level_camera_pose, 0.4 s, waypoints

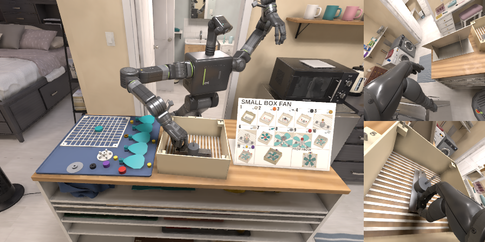R 2 603 705, 0 100 0, 91 0 -42, 19, tips 15 30 124, 24 64 126, 6 64 126, -9 40 61, -21 39 55. L 500 198 1159, 0 100 0, -40 0 92, 96, tips 15 12 123, 21 -106 124, 4 -106 125, -13 -107 122, -28 -104 102. Base. Camera 640, 2 55 84, 100 -3 0
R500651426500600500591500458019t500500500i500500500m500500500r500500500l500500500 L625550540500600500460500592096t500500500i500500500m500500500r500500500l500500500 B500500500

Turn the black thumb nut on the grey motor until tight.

R500651427500600500548500412004t502507498i499495498m500496499r499501498l500502498 L625549540500600500460500592096
